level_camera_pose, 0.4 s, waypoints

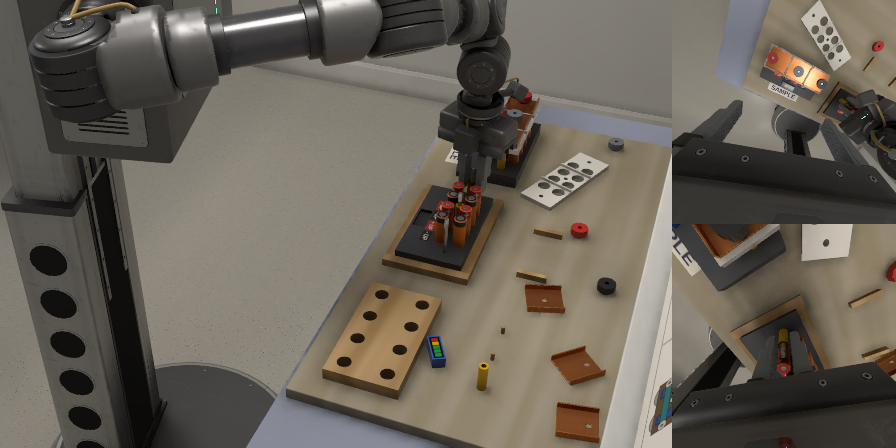R 209 871 1275, 0 100 1, 80 1 -60, 19. L 258 672 1474, 0 100 0, -16 0 -99, 110. Base. Camera 949, 0 60 80, 100 1 0
R552718569500600501580501440019 L564668618500600500484500401110 B500500500

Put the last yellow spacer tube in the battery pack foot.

R552708568500600501580501440027
